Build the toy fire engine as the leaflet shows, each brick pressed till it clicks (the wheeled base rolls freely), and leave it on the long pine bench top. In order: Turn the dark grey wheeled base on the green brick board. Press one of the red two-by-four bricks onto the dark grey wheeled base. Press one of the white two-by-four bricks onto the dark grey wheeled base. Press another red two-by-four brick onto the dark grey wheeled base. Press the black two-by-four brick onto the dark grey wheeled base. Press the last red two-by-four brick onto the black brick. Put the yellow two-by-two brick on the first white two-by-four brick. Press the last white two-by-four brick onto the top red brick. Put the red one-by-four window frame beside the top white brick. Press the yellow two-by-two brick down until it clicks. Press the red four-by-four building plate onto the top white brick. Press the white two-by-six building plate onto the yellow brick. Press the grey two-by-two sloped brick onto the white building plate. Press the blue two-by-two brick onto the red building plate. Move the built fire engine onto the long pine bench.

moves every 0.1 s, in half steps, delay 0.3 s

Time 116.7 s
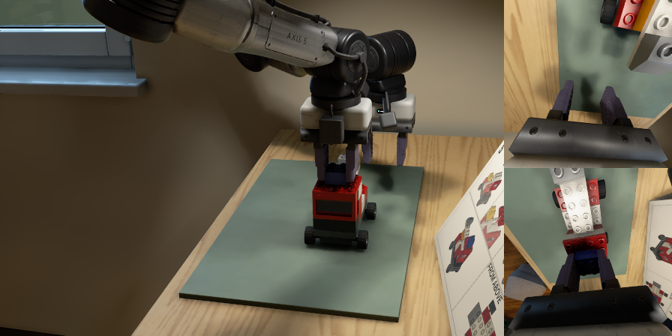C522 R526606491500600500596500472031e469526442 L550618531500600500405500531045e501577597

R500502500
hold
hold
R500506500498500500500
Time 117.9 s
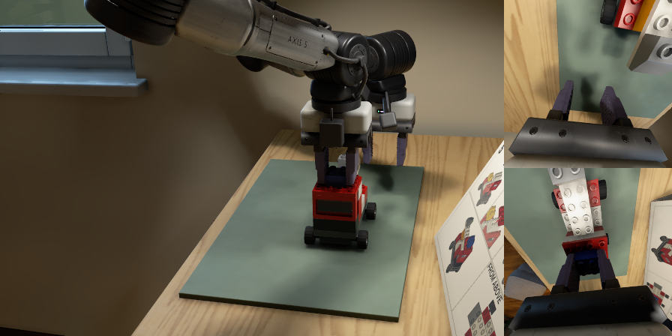C522 R526607491500600500596500472031e470527442 L550618531500600500405500531045e501577597

R500498498500500500500
R497478495
R492458485
R478462446
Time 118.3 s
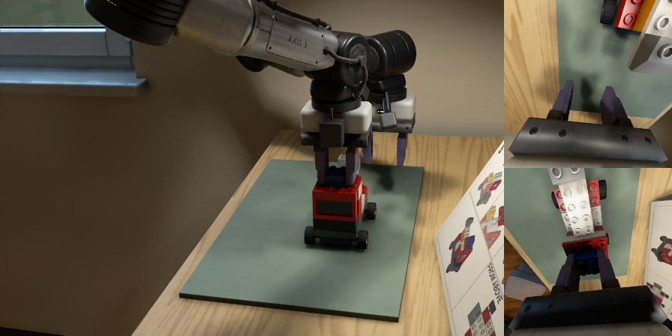C522 R526607491500600500596500472031e470527442 L550618531500600500405500531045e501577597

R459480405e440470435
R445496382e422474429
R445498380e420476436
R446500384e417478443
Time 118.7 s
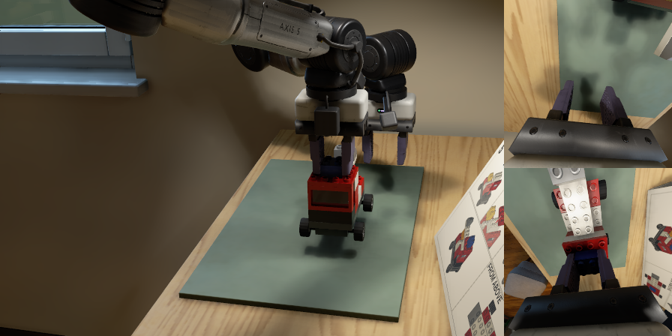C522 R523601483500600499596500472031e467523437 L551618532500600500405500530045e501577597

R445498382e417478449
R445500382e421478456
R445500380
R447500381
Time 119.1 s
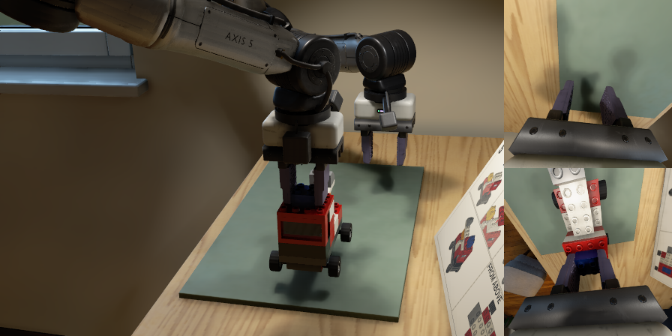C522 R511601459500600500596500472031e450518424 L550618532500600500405500531045e501576597

R448498383
R449500389
R454506402e453488487
R472522437
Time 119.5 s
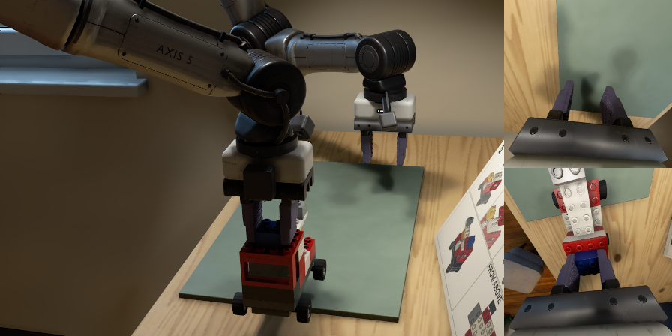C522 R499601434500600500596500472031e433514416 L550618532500600500405500531045e501577597

R489532472
R499526496
hold
hold
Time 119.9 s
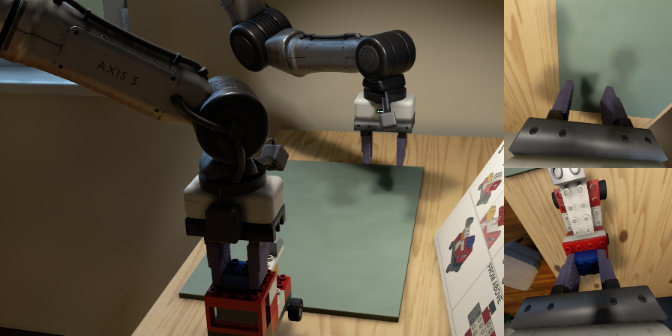C522 R491604417500600500596500472031e423512413 L550618531500600500405500531045e501577597

hold
hold
R500500500502500500500
hold
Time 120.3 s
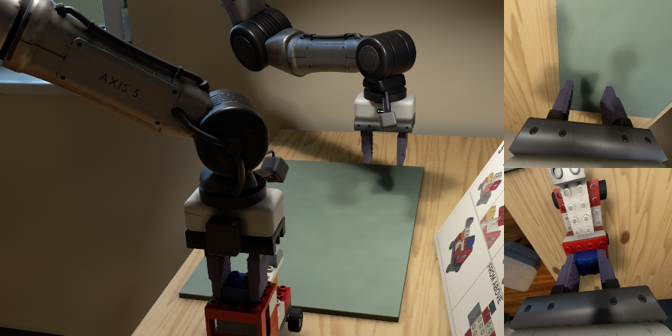C522 R491606417500600499596500472031e424514414 L550618531500600500405500531045e501577597

hold
R500506500
R500514502
R500516502
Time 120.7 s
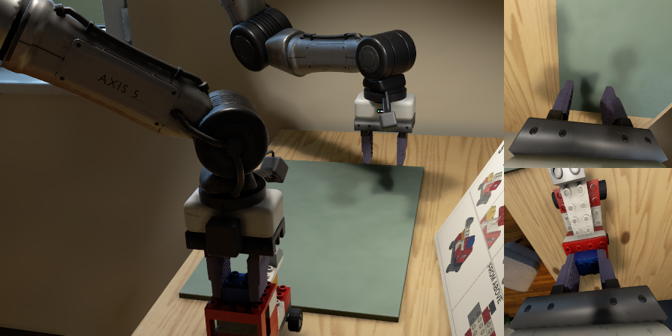C522 R491606417500600500596500472031e423514414 L550618531500600500405500531045e501577597

R500510500
R502506500
R502506500500500500517
hold
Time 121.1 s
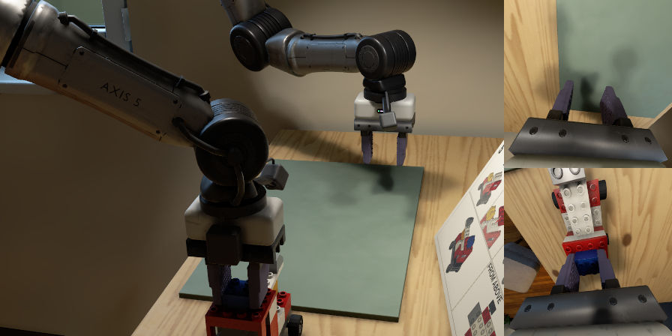C522 R491609417500600500596500472031e424515414 L550618532500600500405500531045e501577597

hold
hold
hold
R498500500
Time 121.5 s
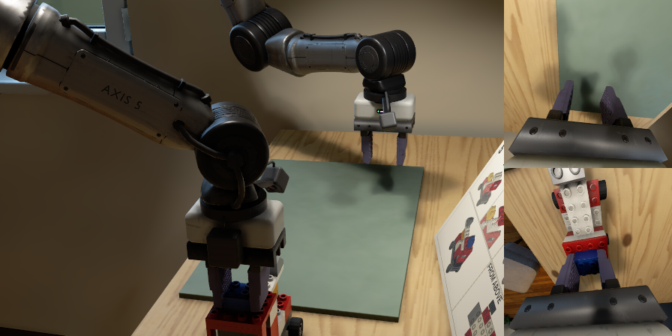C522 R491610417500600500596500472031e425516414 L550618531500600500405500531045e501576597

hold
hold
hold
hold
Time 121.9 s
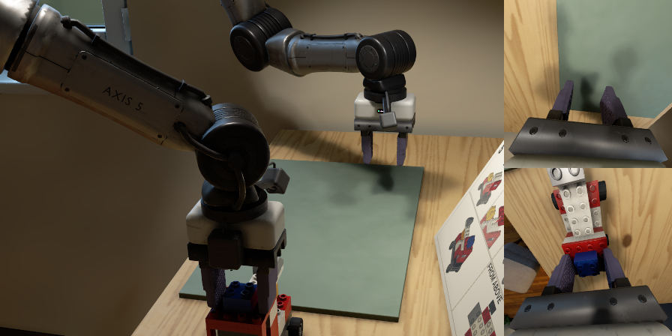C522 R491610417500600500596500472048e425516414 L550618531500600500405500531045e501577597

R500496500
R500474500
R500446500
R501412498
R500392498e471446485
R500396500e470448487
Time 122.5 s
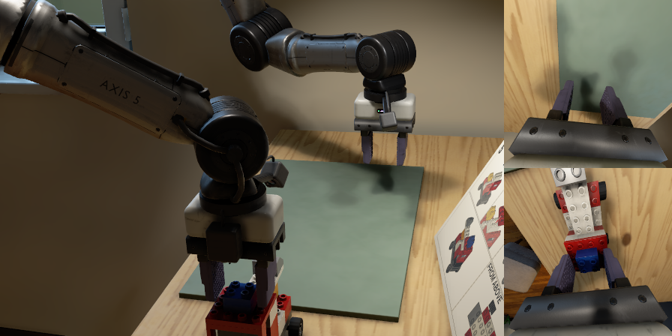C522 R491607417500600500596500472048e424515414 L550618532500600500405500531045e501577597

R500420500e477460491
R500456500e491480496
Re496494499
hold
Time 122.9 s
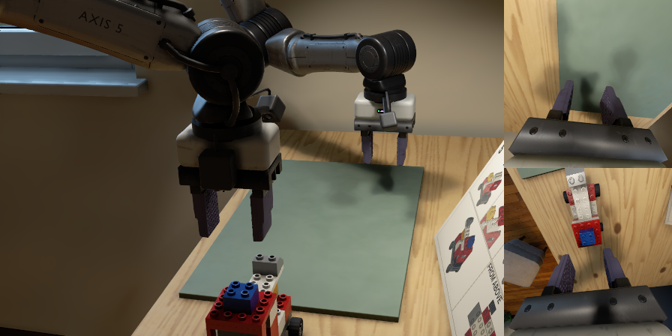C522 R491586417501600500596499472048e418505411 L550618531500600500405500531045e501576597

hold
hold
hold
hold
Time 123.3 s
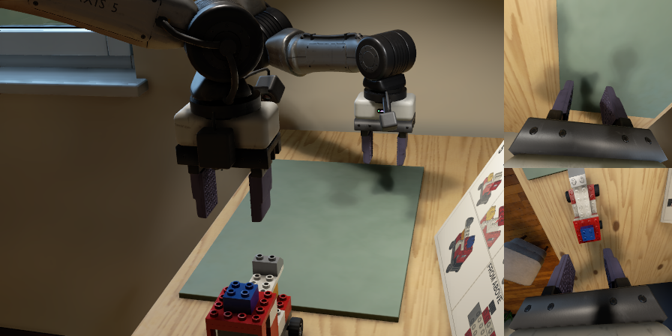C522 R491583417500600500596500472048e416503411 L550618532500600500405500531045e501576597

hold
hold
hold
hold
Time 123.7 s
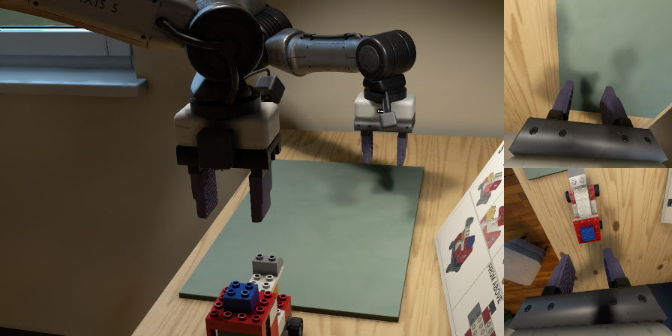C522 R491583417500600500596500472048e416503411 L550618531500600500405500531045e501576597

hold
hold
hold
hold
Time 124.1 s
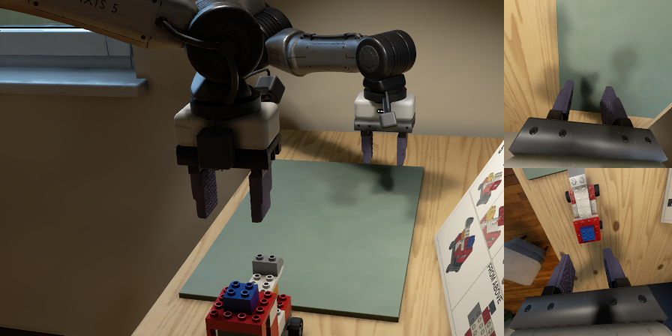C522 R491583417500600500596500472048e416503411 L550618531500600500405500531045e501576597

done
